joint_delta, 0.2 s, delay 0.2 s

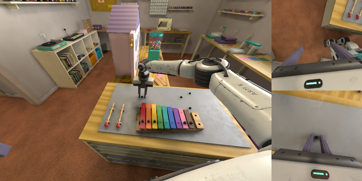R joints 86 20 -107 55 -82 73 55, 595 -182 21, 0 0 -100, -34 -94 0, 30. L joints 128 88 -100 128 109 -111 43, 293 372 259, 0 0 -100, 0 -100 0, 128. Torso joints 364. Base. Head -14 44. Camera 150 -20 537, 70 -17 -69, -24 -97 0

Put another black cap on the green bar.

R500500500500500500500470
